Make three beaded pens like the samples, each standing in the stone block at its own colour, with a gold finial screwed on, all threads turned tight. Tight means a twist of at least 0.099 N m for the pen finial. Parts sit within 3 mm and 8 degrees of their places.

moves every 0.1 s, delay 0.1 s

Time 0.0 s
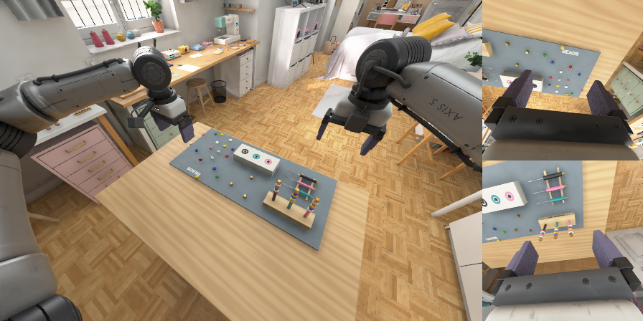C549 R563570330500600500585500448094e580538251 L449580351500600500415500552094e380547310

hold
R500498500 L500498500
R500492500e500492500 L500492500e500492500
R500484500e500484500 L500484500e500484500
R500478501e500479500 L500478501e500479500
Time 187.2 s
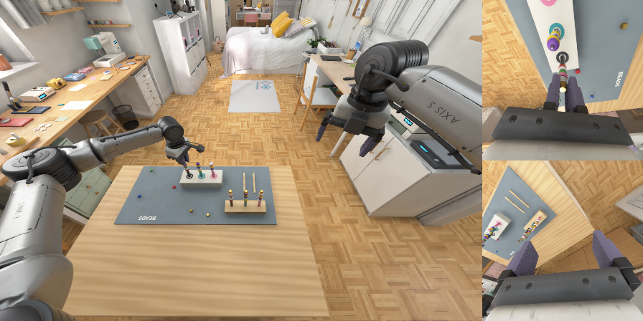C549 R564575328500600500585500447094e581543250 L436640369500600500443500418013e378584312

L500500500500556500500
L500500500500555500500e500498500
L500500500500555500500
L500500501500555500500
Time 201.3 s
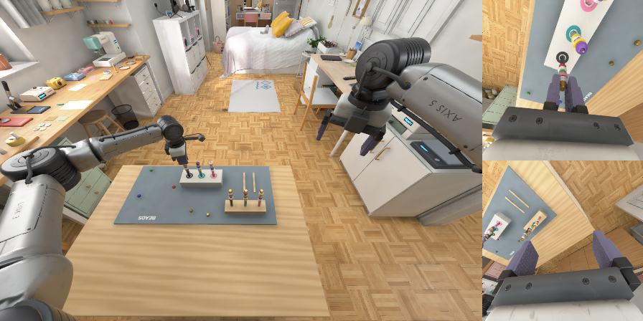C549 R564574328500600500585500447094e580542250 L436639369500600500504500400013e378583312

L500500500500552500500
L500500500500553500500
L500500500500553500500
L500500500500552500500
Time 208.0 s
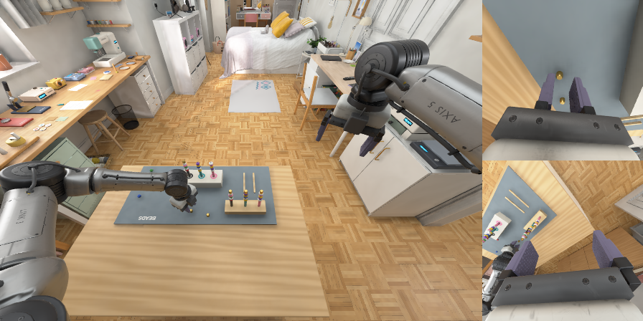C549 R564575328500600500585500447094e580543250 L443670328500600500543500590028e372590306

hold
L500500501500500500500
hold
hold
L500500500
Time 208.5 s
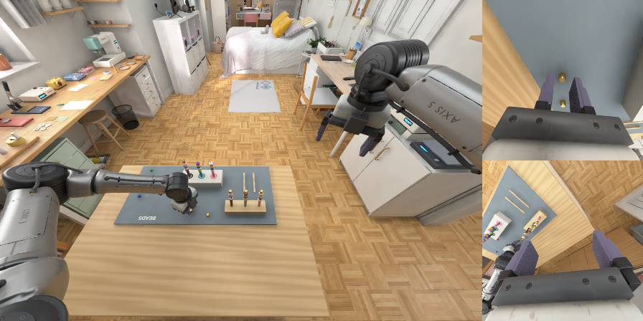C549 R564575328500600500585500447094e580543250 L444671328500600500543500590028e373591306

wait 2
L500506500
L500512500
L501514499
L501512499
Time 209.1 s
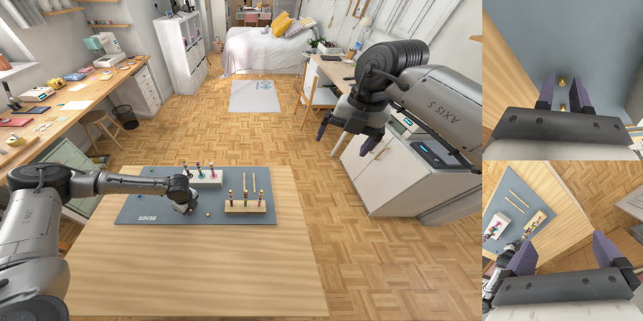C549 R564575328500600500585500447094e581543250 L444675328500600500543500590028e374592307

L500507500
hold
hold
L500500500500500500472
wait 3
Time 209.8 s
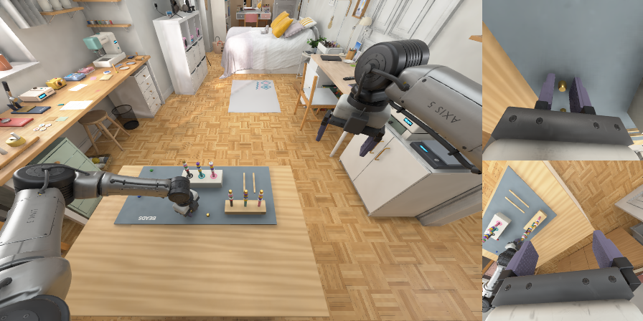C549 R564575328500600500585500447094e580543250 L444677328500600500543500590028e374593307

hold
hold
hold
hold
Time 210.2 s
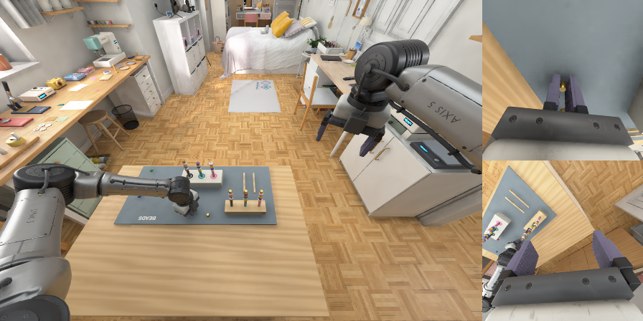C549 R564575328500600500585500447094e580543250 L444677328500600500543500590013e374593307

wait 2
L500488503500495500500
L501476508500489500500
L502468517500485500500
L504464524500482500500
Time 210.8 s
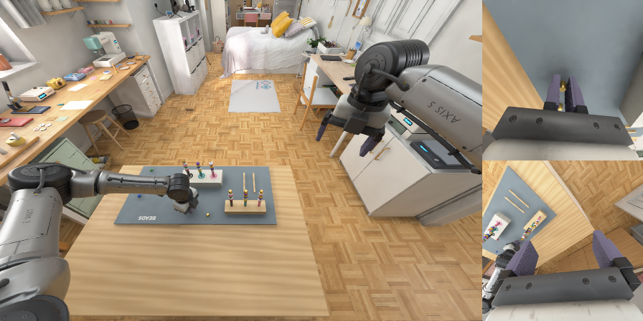C549 R564575328500600500585500447094e580543250 L444670330500600500533500594013e373590307

L505463528500481500500e503488505
L505464530500481500500
L506466532500480500500
L506468532500480500500
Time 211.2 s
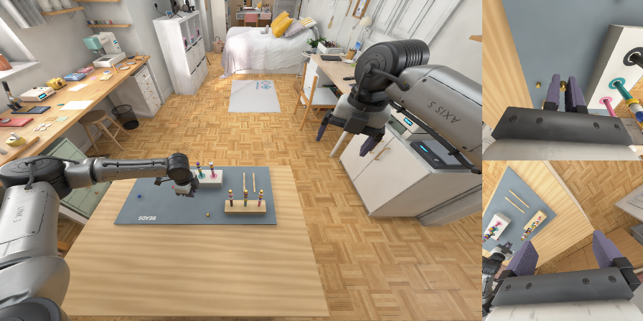C549 R564575328500600500585500447094e580543250 L446654343500600500505500600013e375586310

L506469533500481500500
L506469535500481500500
L506471536501481500500
L506475535501482500500
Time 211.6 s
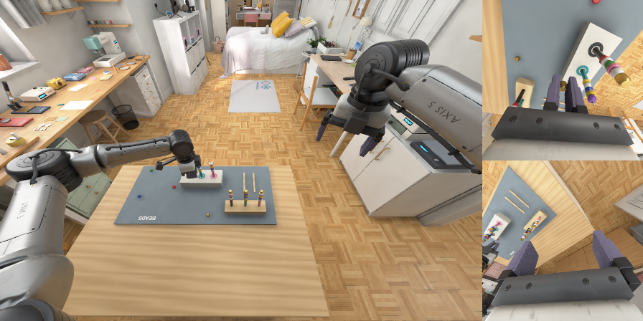C549 R564575328500600500585500447094e580543250 L449641358500600500475500597013e381585314

L505485529500485501500
L503495521500486501500
L502500510500473500500e508498505
L500501503500458500500
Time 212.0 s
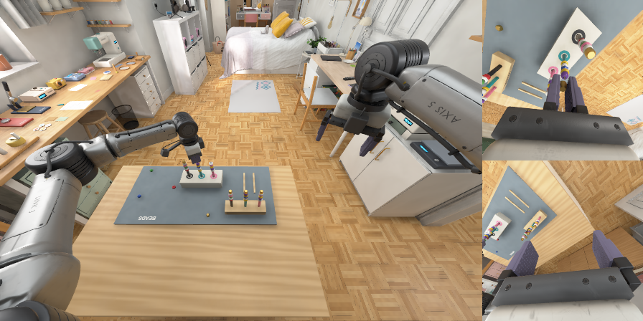C549 R564575328500600500585500447094e581543250 L451635369500600500451500587013e387584318

L499501500501451500500
L500501500500450500500
L500500499500450500500
L500499500500450500500e501499501
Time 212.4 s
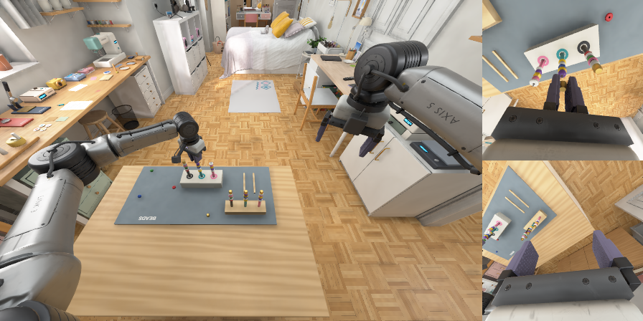C549 R562572327500600500585500448094e579539248 L448632367500600500405500531013e385581315

L500500500500450500500
L500500500500450500500
L500500500500449500500
L500500500500449500500e501499501
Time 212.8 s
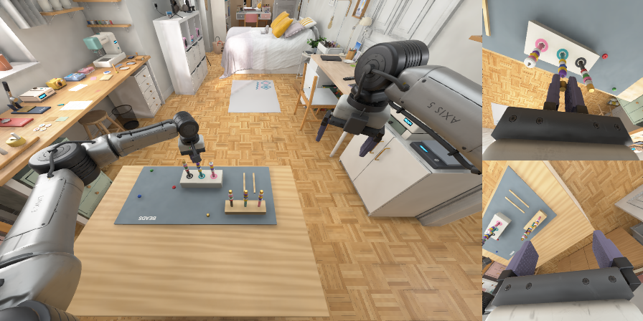C549 R564575328500600500585500447094e581543250 L451636369500600500409500459013e387585318

L500500500500449500500
L500499500500450500500
L500500500500450500500
L500500500500450500500
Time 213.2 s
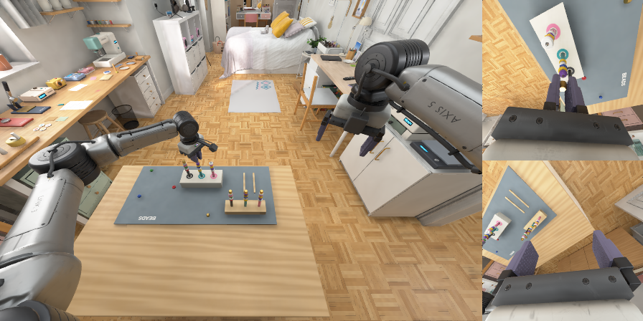C549 R564575328500600500585500447094e580543250 L451635369500600500463500407013e387585318

L500500500500449500500e500500500
L500500500500452500500
L500500500500470500500
hold
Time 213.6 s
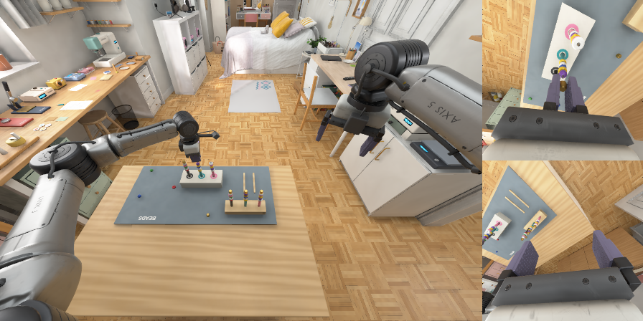C549 R564575328500600500585500447094e581543250 L451635369500600500532500405013e387586318

hold
hold
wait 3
L500504500
L500508500
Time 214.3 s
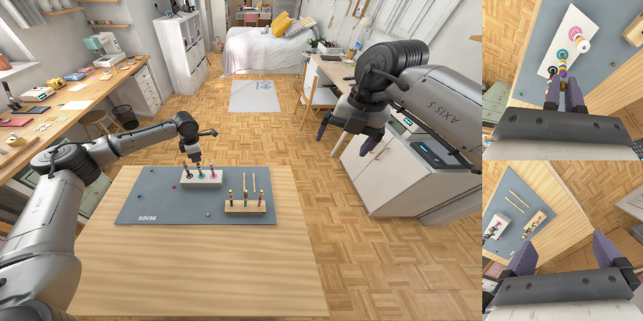C549 R564575328500600500585500447094e581543250 L451635369500600500535500406013e387586318

L501510499
L500511499
L500507500
hold
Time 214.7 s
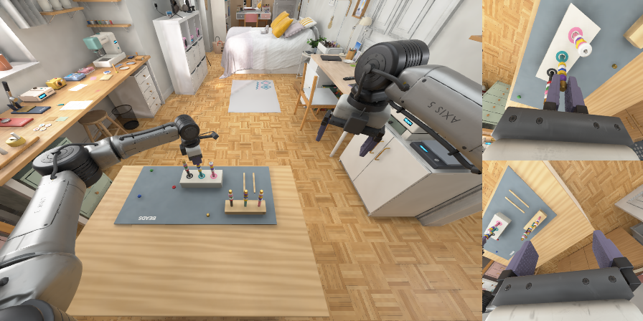C549 R564575328500600500585500447094e581543250 L451640369500600500535500406013e387587318

hold
L500501500
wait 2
L500501500
L500501500500512500500
L500501500500534500500e501497501
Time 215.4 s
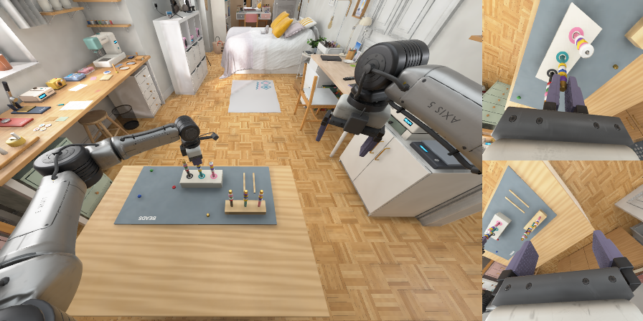C549 R564575328500600500585500447094e581543250 L451640369500600500533500406013e388587318

L500501500500550499500
L500501500500555499500
L500501499501555500500
L500501499501555500500
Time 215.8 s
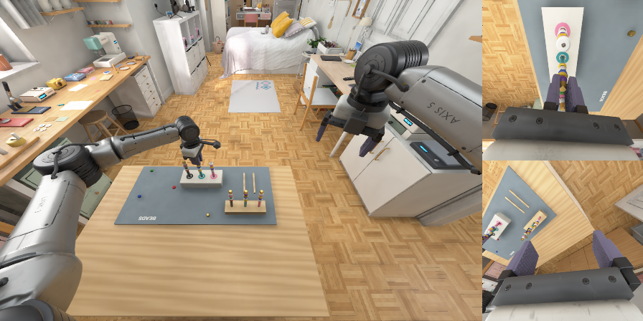C548 R562571327500600500585500448094e579539248 L448636367500600499463500407013e386583315

L500501500500555500500e499496500
L500501500500556500500
L499501500500556500500
L500501500500555500500
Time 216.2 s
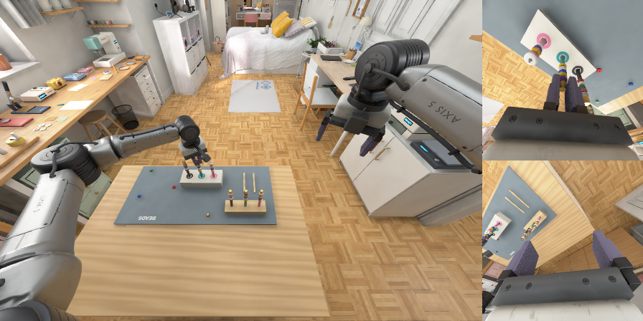C549 R564575328500600500585500447094e580543250 L451640369500600500406500466013e387586318

L500501500500555500500
L500501500500555500500e500498500
L500501500500556500500
L500501500500556500500
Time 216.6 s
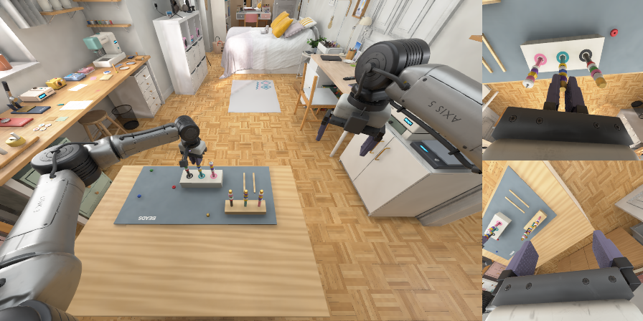C549 R564575328500600500585500447094e581542250 L451640369500600500412500547013e387585318

L500501500501555500500
L500501500501556500500e498497499
L500501500500556500500
L500501500500555500500
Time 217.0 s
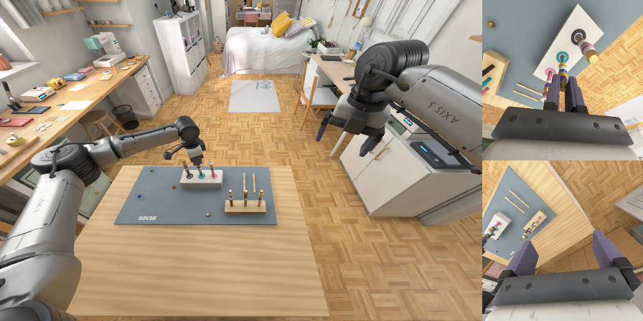C549 R564575328500600500585500447094e581543250 L451640369500600500476500597013e387585318

L500501500500555500500
L500501500500556500500
L500501500500556500500e501497501
L500501500500555500500
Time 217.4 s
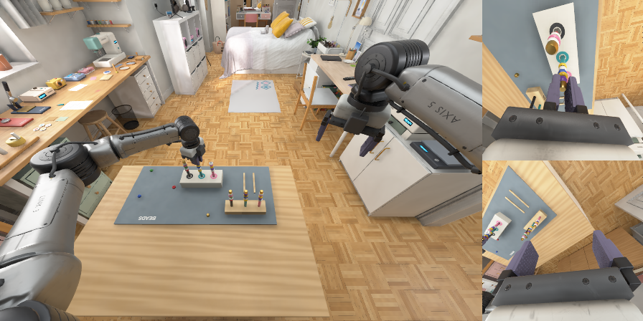C549 R564575328500600500585500447094e581543250 L451640369500600500556500583013e387585318

L500501500500555499500
L500501500500555499500
L500501500501555500500
L500501500501556500500e501497501
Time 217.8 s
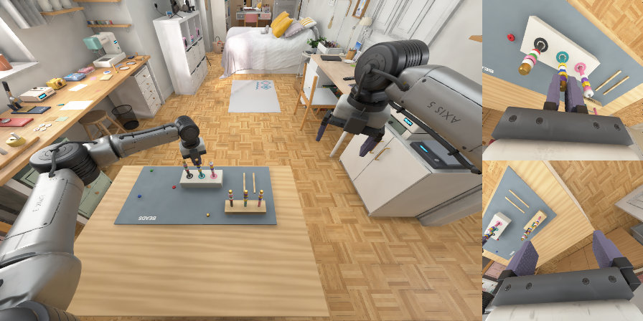C549 R564575328500600500585500447094e581543250 L450640369500600500599500515013e387585318

L500501500500556500500
L500501500500555500500
L500501499500542500510
L500501499500521500508
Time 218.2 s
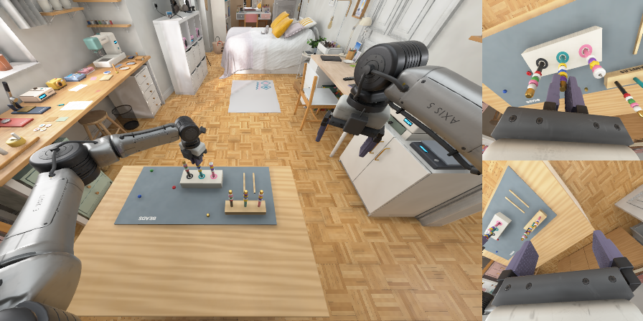C548 R562572327500600500585500448094e579539248 L448636367500600500579500439013e386581315

hold
hold
hold
hold
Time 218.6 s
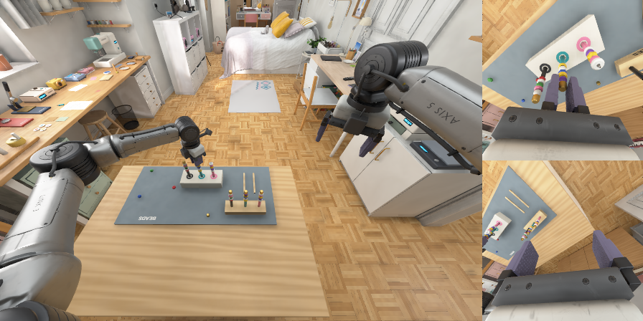C549 R562572327500600500585500448094e579539248 L448637367500600500572500431021e386581315

L500499501500487500500
L500499500500465500500
L500500500500450500500
L500500500500446500500e499497500
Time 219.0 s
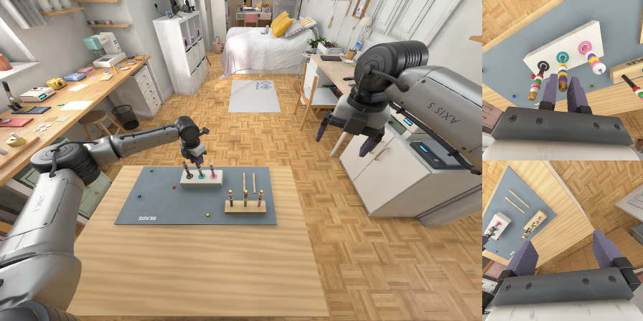C549 R562571327500600500585500448094e579539248 L448636367500600500591500459021e386581315

L501500500500445500500
L500499500500444500500
L500500500500444500500
L500501500500445500500
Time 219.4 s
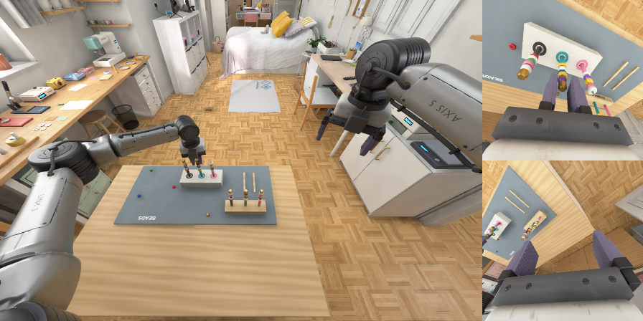C549 R564574328500600500585500447094e580542250 L451639369500600500592500540021e387584318

L500500500500445500500
L500500500500445500500e500499500
L500500500500445500500
L500500500499444500500
